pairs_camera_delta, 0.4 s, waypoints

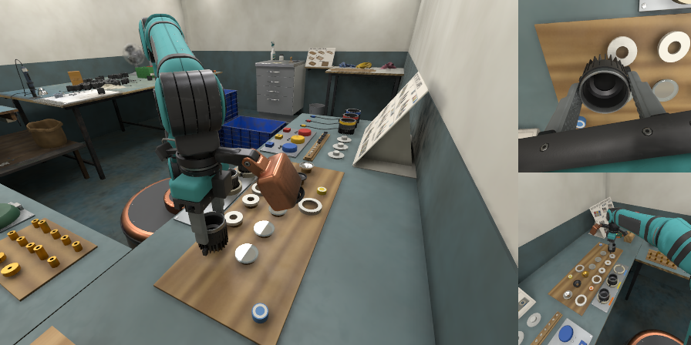R -90 97 446, 2 87 49, 30 -47 83, 56. Camera 391, -2 -87 -49

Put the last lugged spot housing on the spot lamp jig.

position x=-37 y=-57 z=+101 rotation rx=+0.3 ry=+6.3 rz=+3.8 grip=-8
